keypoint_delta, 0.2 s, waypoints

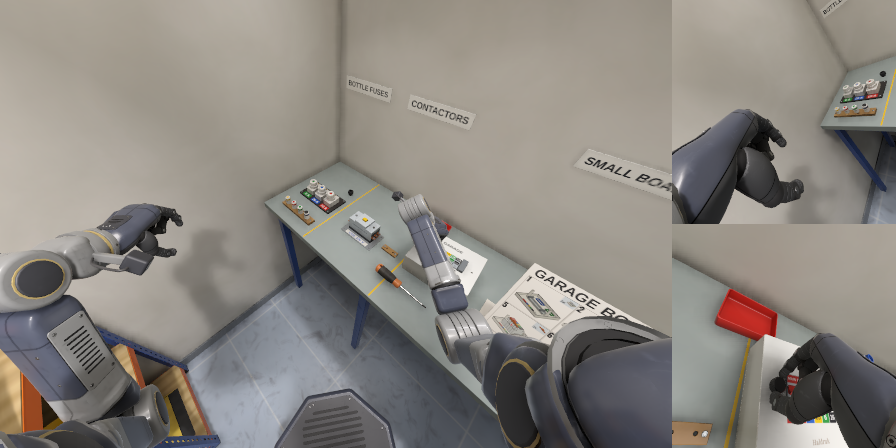R 308 623 491, 3 100 -1, 90 -3 44, 11, tips 15 30 124, 15 66 126, 7 45 62, -10 43 56, -22 42 50. L -345 378 307, 0 92 39, 0 39 -92, 32, tips 15 -15 125, 15 -78 126, 7 -44 74, -10 -40 66, -22 -39 59. Base. Camera 724, 0 74 67, 100 0 0

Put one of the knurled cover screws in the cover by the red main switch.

R500500497510499498489499511t500500500i500500500m500500500r500500500l501499501 L500500500500498504500502496t500500500i500500500m500500500r500500500l501500500 B500500500
